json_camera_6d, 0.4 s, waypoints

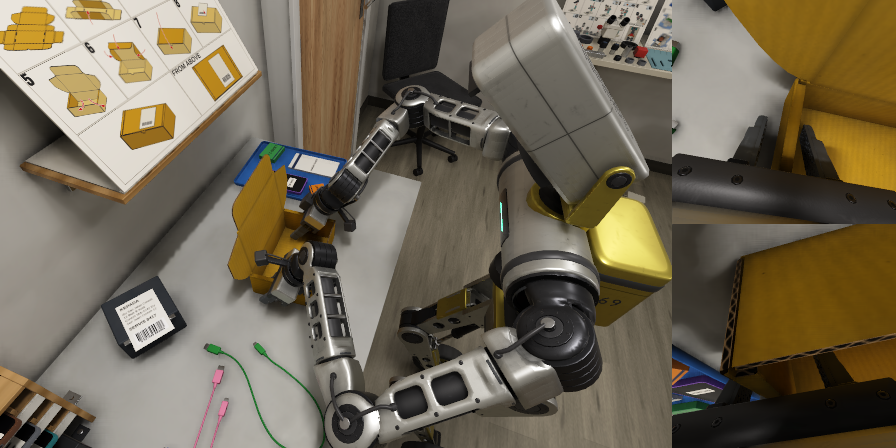R -98 5 982, -56 44 70, -25 72 -65, 61. L -155 154 848, -57 42 70, 26 -72 65, 41. Base. Camera 770, 5 -66 -75
{"right": {"position": [-0.098, 0.005, 0.982], "rotation": [0.787, 0.543, 0.292, -0.254, 0.717, -0.649], "gripper": 0.061}, "left": {"position": [-0.155, 0.154, 0.848], "rotation": [-0.779, -0.549, -0.304, 0.255, -0.720, 0.645], "gripper": 0.041}, "base": [0.000, 0.000, 0.000]}

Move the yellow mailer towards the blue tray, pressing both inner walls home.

{"right": {"position": [-0.094, -0.037, 0.937], "rotation": [0.767, 0.557, 0.319, -0.252, 0.718, -0.649], "gripper": 0.090}, "left": {"position": [-0.143, 0.122, 0.806], "rotation": [-0.763, -0.557, -0.327, 0.246, -0.719, 0.650], "gripper": 0.041}, "base": [0.000, 0.000, 0.000]}
